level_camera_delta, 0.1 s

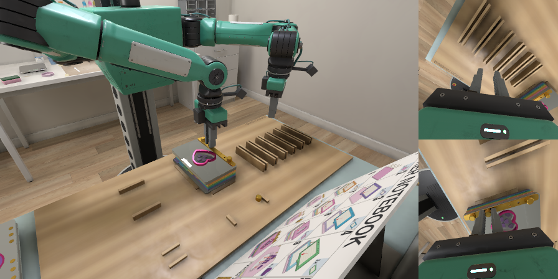R 2 373 559, 0 100 0, 47 0 -88, 13. L 208 328 666, 0 100 -1, -38 -1 -93, 24. Base. Camera 449, 0 55 84, 100 0 0

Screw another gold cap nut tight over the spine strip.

R500501500500554500487 L500500500 B500500500
